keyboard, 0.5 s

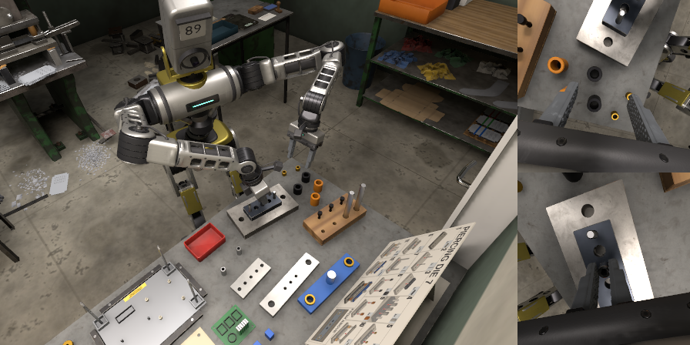R -13 859 692, 23 97 12, 46 0 -89, 15. L 113 793 806, -18 96 -20, -74 0 67, 65. Base. Camera 935, -2 73 69, 100 3 0

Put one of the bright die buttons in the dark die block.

R> a1 f13 z15
